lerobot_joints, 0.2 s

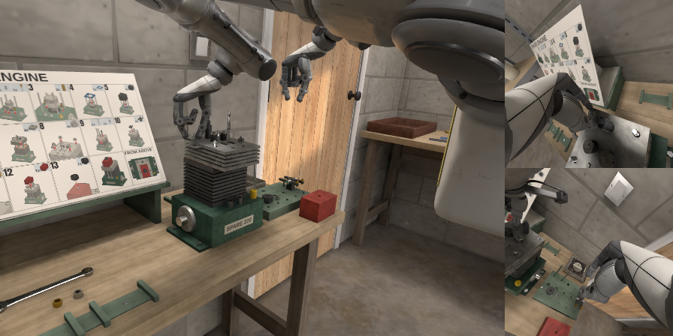R joints 97 82 -93 135 62 -65 83, 592 -249 352, 0 0 -100, 100 0 0, 12, tips 15 31 134, 17 70 135, 7 47 80, -11 43 71. L joints 99 28 -95 92 73 -93 134, 698 15 255, 0 -1 -100, -66 -75 1, 6, tips 16 -35 134, 17 -68 136, 7 -47 80, -11 -43 71. Torso joints 691. Base. Camera 43 511 422, 64 -71 -29, -73 -68 6
{"right_j1.pos": 97.1, "right_j2.pos": 81.7, "right_j3.pos": -92.7, "right_j4.pos": 134.6, "right_j5.pos": 61.9, "right_j6.pos": -65.2, "right_j7.pos": 83.5, "right_grip.pos": 12, "right_thumb_x.pos": 15.3, "right_thumb_y.pos": 30.7, "right_thumb_z.pos": 134.2, "right_index_x.pos": 16.6, "right_index_y.pos": 70.4, "right_index_z.pos": 135.5, "right_middle_x.pos": 6.7, "right_middle_y.pos": 47.5, "right_middle_z.pos": 80.3, "right_ring_x.pos": -10.5, "right_ring_y.pos": 43.2, "right_ring_z.pos": 71.0, "left_j1.pos": 98.8, "left_j2.pos": 27.6, "left_j3.pos": -95.3, "left_j4.pos": 92.4, "left_j5.pos": 73.4, "left_j6.pos": -93.4, "left_j7.pos": 133.6, "left_grip.pos": 6, "left_thumb_x.pos": 16.0, "left_thumb_y.pos": -35.4, "left_thumb_z.pos": 134.3, "left_index_x.pos": 16.8, "left_index_y.pos": -67.6, "left_index_z.pos": 136.0, "left_middle_x.pos": 7.0, "left_middle_y.pos": -47.1, "left_middle_z.pos": 79.8, "left_ring_x.pos": -10.7, "left_ring_y.pos": -43.5, "left_ring_z.pos": 71.1, "t1.pos": 690.8, "forward.pos": 0.0, "left.pos": 0.0, "turn_left.pos": 0.0}

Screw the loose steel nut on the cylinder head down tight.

{"right_j1.pos": 97.1, "right_j2.pos": 81.7, "right_j3.pos": -92.7, "right_j4.pos": 134.6, "right_j5.pos": 61.9, "right_j6.pos": -65.1, "right_j7.pos": 83.5, "right_grip.pos": 12, "right_thumb_x.pos": 15.3, "right_thumb_y.pos": 30.2, "right_thumb_z.pos": 134.4, "right_index_x.pos": 16.6, "right_index_y.pos": 70.2, "right_index_z.pos": 135.2, "right_middle_x.pos": 6.6, "right_middle_y.pos": 47.5, "right_middle_z.pos": 80.4, "right_ring_x.pos": -10.6, "right_ring_y.pos": 43.4, "right_ring_z.pos": 70.8, "left_j1.pos": 98.9, "left_j2.pos": 27.2, "left_j3.pos": -95.6, "left_j4.pos": 92.3, "left_j5.pos": 73.3, "left_j6.pos": -93.9, "left_j7.pos": 134.4, "left_grip.pos": 1, "left_thumb_x.pos": 17.0, "left_thumb_y.pos": -39.7, "left_thumb_z.pos": 134.4, "left_index_x.pos": 16.5, "left_index_y.pos": -67.4, "left_index_z.pos": 135.9, "left_middle_x.pos": 6.9, "left_middle_y.pos": -47.0, "left_middle_z.pos": 79.9, "left_ring_x.pos": -10.7, "left_ring_y.pos": -43.4, "left_ring_z.pos": 70.7, "t1.pos": 690.7, "forward.pos": 0.0, "left.pos": 0.0, "turn_left.pos": 0.0}
